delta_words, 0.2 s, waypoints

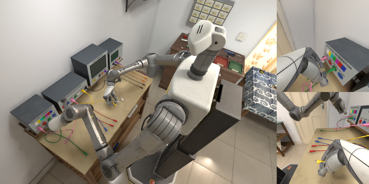R -69 937 651, 48 80 -35, -65 6 -76, 0, tips 18 40 122, 19 62 123, 7 47 74, -11 44 66. L -399 830 419, -38 80 47, 67 -11 73, 5, tips 17 -35 122, 18 -67 123, 7 -46 75, -11 -46 66. Base. Camera 1744, 10 76 64, 99 -13 0

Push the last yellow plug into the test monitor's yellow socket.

R left 10 up 24 away 11 tipaway 3 cw 21 open 1t501510497i502491496m500500498r500501497 L right 30 up 5 near 22 cw 23 tipright 4 open 1t500499500i500500500m500500502r500502504 B500500500
